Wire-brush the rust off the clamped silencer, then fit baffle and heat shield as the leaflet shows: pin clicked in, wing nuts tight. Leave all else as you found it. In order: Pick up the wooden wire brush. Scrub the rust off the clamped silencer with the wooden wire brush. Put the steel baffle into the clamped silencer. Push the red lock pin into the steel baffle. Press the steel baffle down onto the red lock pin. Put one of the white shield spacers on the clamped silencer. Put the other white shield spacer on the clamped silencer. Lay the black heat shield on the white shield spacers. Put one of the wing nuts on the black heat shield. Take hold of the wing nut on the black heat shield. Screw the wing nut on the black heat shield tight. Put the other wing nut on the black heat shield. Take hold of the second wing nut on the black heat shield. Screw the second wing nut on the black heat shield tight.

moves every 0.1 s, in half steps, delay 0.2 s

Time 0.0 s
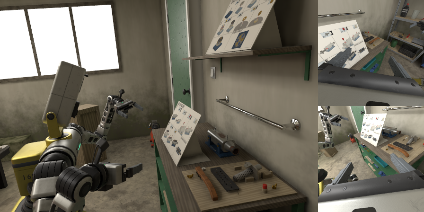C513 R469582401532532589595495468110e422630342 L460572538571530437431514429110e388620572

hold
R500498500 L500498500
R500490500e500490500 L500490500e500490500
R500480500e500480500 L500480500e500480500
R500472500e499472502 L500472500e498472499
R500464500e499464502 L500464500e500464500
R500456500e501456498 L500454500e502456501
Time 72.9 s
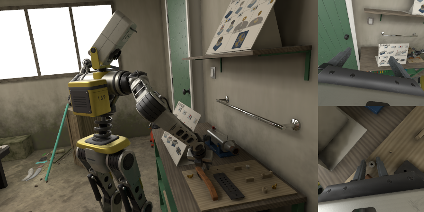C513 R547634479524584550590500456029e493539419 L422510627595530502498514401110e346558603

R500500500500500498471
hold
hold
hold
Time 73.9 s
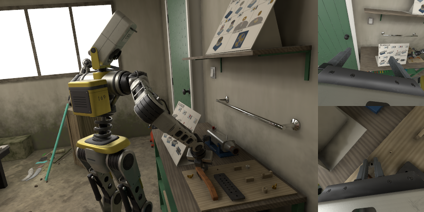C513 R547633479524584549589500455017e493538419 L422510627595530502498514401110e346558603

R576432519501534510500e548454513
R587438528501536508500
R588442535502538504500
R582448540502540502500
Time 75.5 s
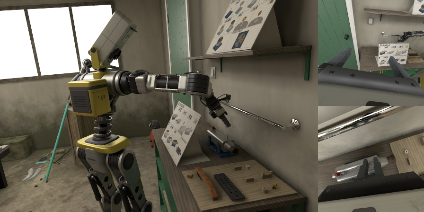C513 R590595520553584506506503400017e541526452 L422510627595530502498514401110e346558603

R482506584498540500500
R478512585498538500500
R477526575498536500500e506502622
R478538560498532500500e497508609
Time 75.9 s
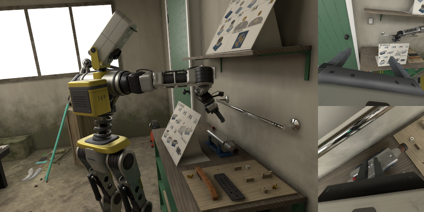C513 R587595540553584486473500404017e551522485 L422510627595530502498514401110e346558603

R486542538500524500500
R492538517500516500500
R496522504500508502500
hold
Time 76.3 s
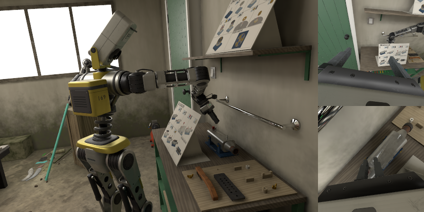C513 R583603551548583474453499412017e550525503 L422510627595530502498514401110e346558603

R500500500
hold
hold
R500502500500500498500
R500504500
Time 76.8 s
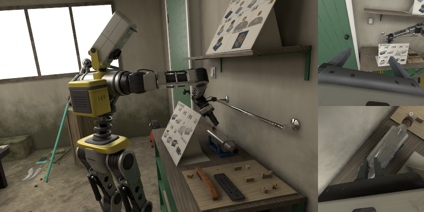C513 R583605552547584473451499413017e550525503 L422510627595530502498514401110e346558603

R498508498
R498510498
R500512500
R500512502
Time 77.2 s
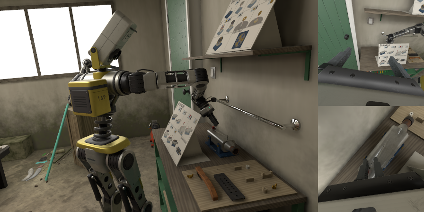C513 R583606552548583473451499413017e550525503 L422510627595530502498514401110e346558603

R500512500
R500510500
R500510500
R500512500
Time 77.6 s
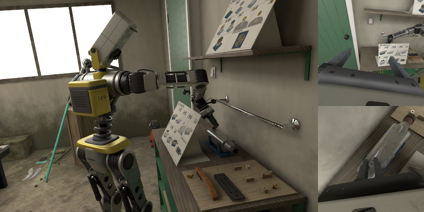C513 R583608552548583473451499413017e550527504 L422510627595530502498514401110e346558603

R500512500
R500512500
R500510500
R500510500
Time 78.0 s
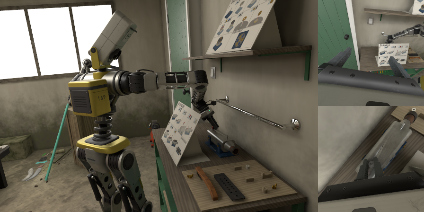C513 R583611552548583473451499413017e549528505 L422510627595530502498514401110e346558603

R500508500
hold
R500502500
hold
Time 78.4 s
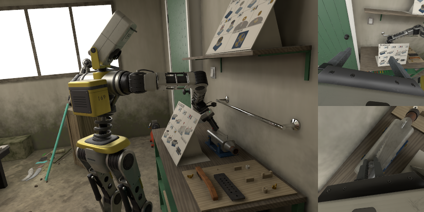C513 R583613552548583473451499413017e549529506 L422510627595530502498514401110e346558603

hold
R500500500502500500512
hold
hold
hold
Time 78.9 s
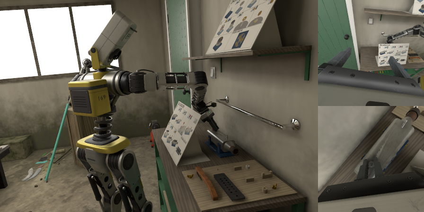C513 R583613551548584473451500413029e549529505 L422510627595530502498514401110e346558603

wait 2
R500480502
R500460502
R503446492500498498500
R510446477500494496500
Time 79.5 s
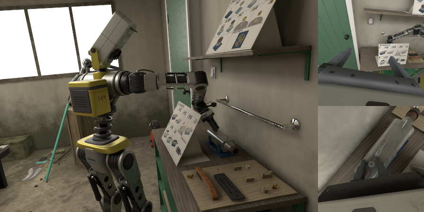C513 R583610552548584473451500413029e550527504 L422510627595530502498514401110e346558603

R519456450502492496500
R527472423502494496500
R527486409502494496500
R527496403
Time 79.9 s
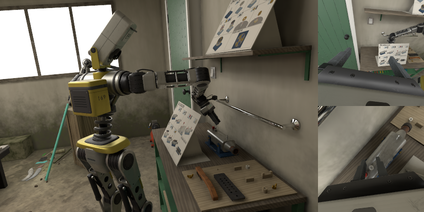C513 R586600544551583476455502411029e551523490 L422510627595530502498514401110e346558603

R524502401500498498500
R522506399500498500500
R520512400
R518518400498498502500
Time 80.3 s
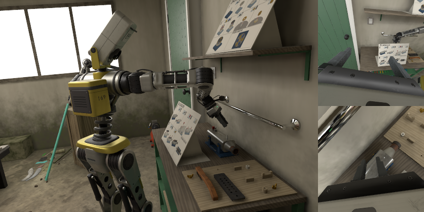C513 R591599523553582478458503409029e548524468 L422510627595530502498514401110e346558603

R516522400498496502500
R514526400498496500500
R515532404498492500500
R515538408496488500500
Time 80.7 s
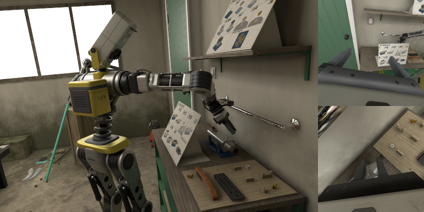C513 R595603501553582479460502409029e540526451 L422510627595530502498514401110e346558603

R516546414496482498500
R517554426498478496500
R517560444498476496500e500490496
R517560466498478496500e514492517
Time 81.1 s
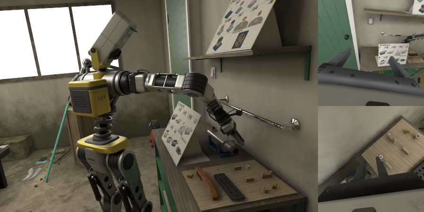C513 R598612482555581483470500405029e534526442 L422510627595530502498514401110e346558603

R511550485500482498500e518498522
R506534497500488498500e516502521
R502518500500494498500e509500513
hold
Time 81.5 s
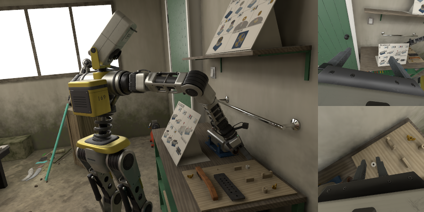C513 R601624475559580490484500401029e537525446 L422510627595530502498514401110e346558603

hold
hold
hold
hold
hold
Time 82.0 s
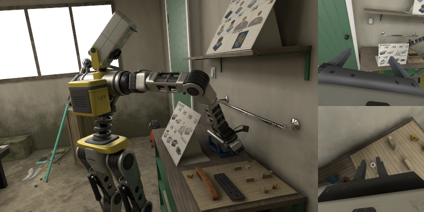C513 R601625475560580491486500401029e538525447 L422510627595530502498514401110e346558603

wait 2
R500514500
R500530500500500502500
R500536500
R498532500
R498524500
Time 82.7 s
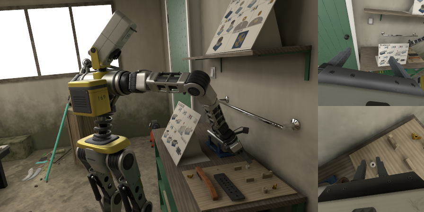C513 R601629475559580491486500401029e540527451 L422510627595530502498514401110e346558603

R500518500
hold
hold
R500500498
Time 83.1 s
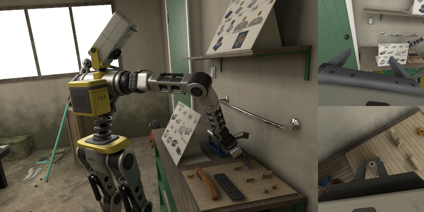C513 R601634475559580491486500401029e542528454 L422510627595530502498514401110e346558603

R500500498500500500471
hold
R500500500
hold
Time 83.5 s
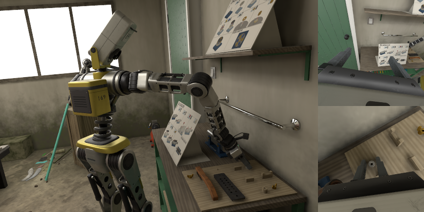C513 R601634475559580492486500401018e542528455 L422510627595530502498514401110e346558603

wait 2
R498480500500502500500
R498456502502506500500
R495430513504516502500
R490414525505526506500
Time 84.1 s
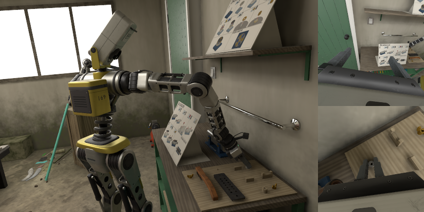C513 R601633475559580491485500401017e541527453 L422510627595530502498514401110e346558603

R482414544505530508500
R476424565503532506500
R476436581499532506500
R475446589497530506500
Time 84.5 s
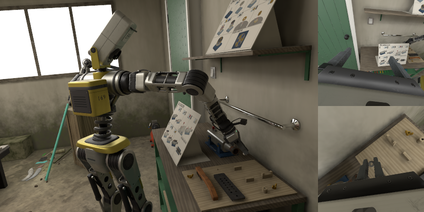C513 R598614482554583483467502406017e537524446 L422510627595530502498514401110e346558603

R475456591496530502500
R475462593496532498500
R478474587495532494500
R481490576495528494500
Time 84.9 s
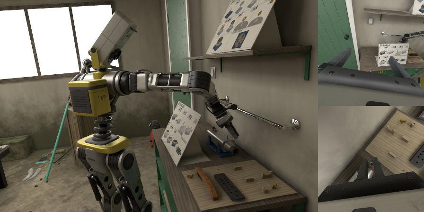C513 R593603501546584470446500416017e545526460 L422510627595530502498514401110e346558603

R487512548495520494500
R494526523498512496500
R499522506500506498500
hold
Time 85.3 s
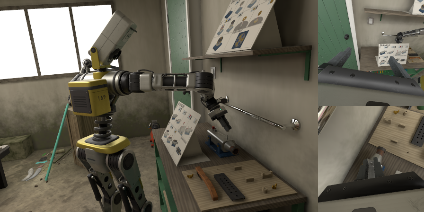C513 R589602515543580459431499427017e549529475 L422510627595530502498514401110e346558603

hold
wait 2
R500502500
R500506498498500500500
R502508498
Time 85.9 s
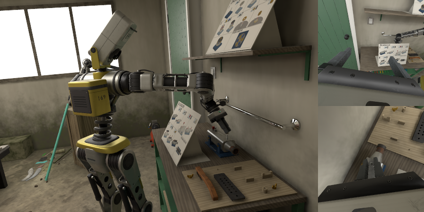C513 R589604516542580458430500428017e550529475 L422510627595530502498514401110e346558603

R502510498
R500510498
R500510500
R500510500
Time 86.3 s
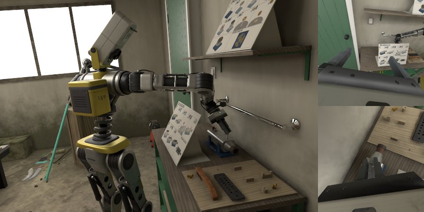C513 R589606515542580458430499429017e550530476 L422510627595530502498514401110e346558603

R500512500
R500510500
R500510500
R500510500
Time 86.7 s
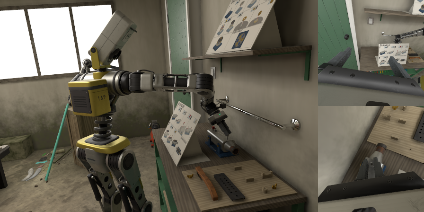C513 R589608515542580458430499428017e550530477 L422510627595530502498514401110e346558603

R500510500
R500510500
R500512500
R500510500
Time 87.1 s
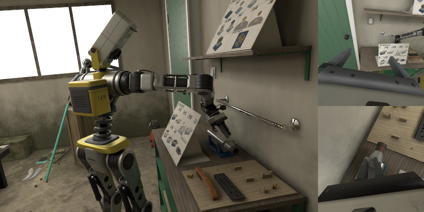C513 R589610515542580458430499428017e550531478 L422510627595530502498514401110e346558603

R500510500
R500508500
hold
hold
